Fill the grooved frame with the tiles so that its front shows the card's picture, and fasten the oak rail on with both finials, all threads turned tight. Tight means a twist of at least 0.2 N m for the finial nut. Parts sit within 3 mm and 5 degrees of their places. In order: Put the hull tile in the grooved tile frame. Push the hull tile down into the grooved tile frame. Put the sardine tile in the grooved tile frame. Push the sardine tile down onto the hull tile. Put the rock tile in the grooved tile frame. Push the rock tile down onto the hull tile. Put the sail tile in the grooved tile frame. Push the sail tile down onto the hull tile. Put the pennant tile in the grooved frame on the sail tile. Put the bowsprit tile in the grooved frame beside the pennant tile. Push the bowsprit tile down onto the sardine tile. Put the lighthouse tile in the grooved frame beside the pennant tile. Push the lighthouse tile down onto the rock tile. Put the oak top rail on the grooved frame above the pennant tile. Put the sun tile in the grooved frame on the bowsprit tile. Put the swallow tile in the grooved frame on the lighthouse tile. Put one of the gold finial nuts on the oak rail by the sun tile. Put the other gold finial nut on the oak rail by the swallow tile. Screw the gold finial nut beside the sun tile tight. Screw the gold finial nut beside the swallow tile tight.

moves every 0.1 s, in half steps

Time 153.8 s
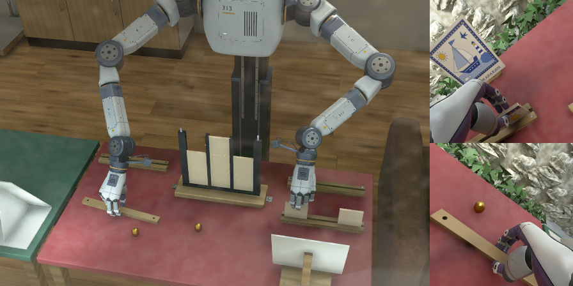C540 R407852585500600500466500406019t515529624i523563625m506563625r490541557l478541551e401752672 L556835571500600501522499598007t515465624i523444625m506442625r490460566l479461560e625752636

Rr500502499l500501500 L500520500t500496500i500505500m500505500
Lt500498500m500505500
Lt500501500i500499500m500505500
Lt500497499i500501499m500501499
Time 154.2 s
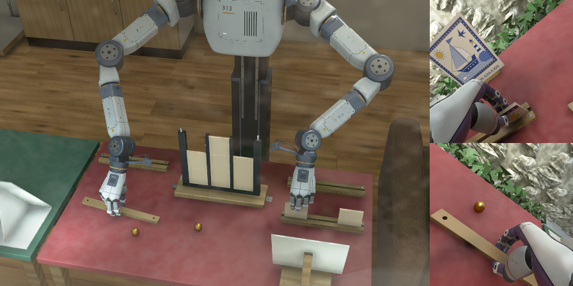C540 R407852585500600500466500406019t515529624i523563625m506563625r490543556l478542551e401752672 L556836571500600500522500598005t515466625i524445625m506446626r490460566l479461560e625753636

Lt501491497i499503498m500501498r500500498l500500498
Lt501488497i499505499m500502498r500500497l501500497
Lt501490497
Lt500492498r500500497l501499497
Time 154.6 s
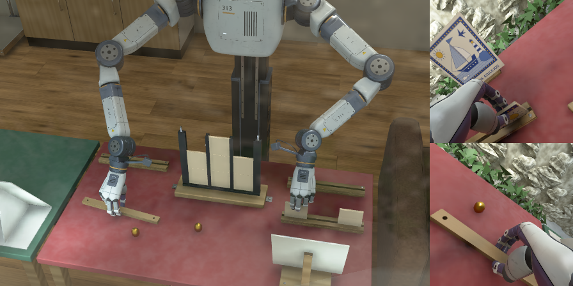C540 R407852585500600500466500406019t515529624i523563625m506563625r490543556l478542551e401752672 L556837571500600500522500598003t515463624i524446626m506445625r490460563l479461557e625753636

Li499505498m500504498r500500497
L500494500l500500498
L500480500r500500497l500500498
L500460500
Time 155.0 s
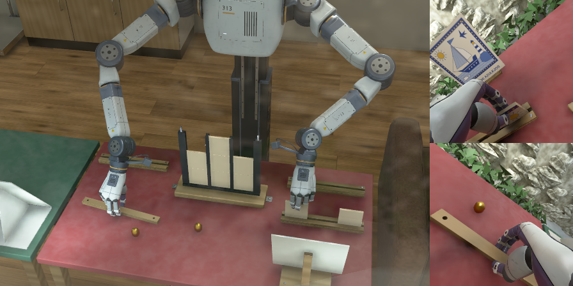C540 R407852585500600500466500406019t515529624i523563625m506563625r490543556l478542551e401752672 L556834571500600500522500598003t515464624i524446625m507445625r490460560l479460554e625753636

L498438499t501491497r500499497l500499498e514468499
L497418501e519456499
L497400501
L495390504r500499498l500499498
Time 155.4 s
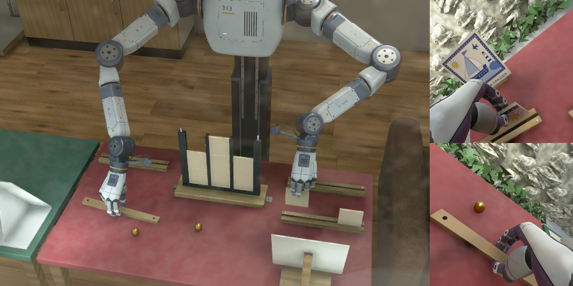C540 R407852585500600500466500406019t515529624i523563625m506563625r490543556l478542551e401752672 L556818571500600500522500598003t515464624i524446625m507445625r490459558l479459553e629745636

L492386507499500497500
L485386510
Rt500514496 L479388513499500497500r499499499e500454491
L475388516499500497500
